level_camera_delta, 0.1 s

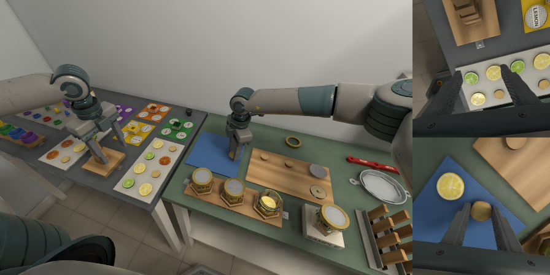R 118 553 452, 0 100 0, 23 0 -97, 41. L -326 455 382, 0 100 0, 44 0 90, 74. Base. Head 20 45. Camera 585, 0 71 70, 100 0 0

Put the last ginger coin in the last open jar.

R517471457500500500499 L500500500 B500500500
